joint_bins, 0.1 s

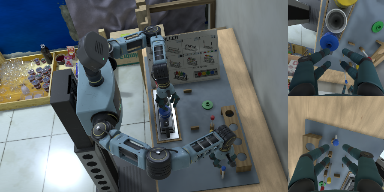R joints 105 46 -119 79 -76 75 14, 550 -299 175, 0 0 -100, -97 -25 0, 30, tips 18 -23 131, 19 23 131, -19 24 131, -19 -24 131. L joints 79 29 -77 123 -98 92 111, 351 9 231, 6 -17 -98, 95 32 1, 28, tips 18 22 131, 19 -22 130, -19 -20 130, -19 20 130. Torso joints 741. Base. Camera 335 -988 1601, -6 62 -79, 99 -8 -14

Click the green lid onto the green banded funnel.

128 128 128 128 128 128 128 69 128 128 128 128 128 128 128 128 128 128 128 128 125 132 127 114 128 123 99 69 128 128 128 128 128 128 128 127 129 128 128 128 128 128 128 128
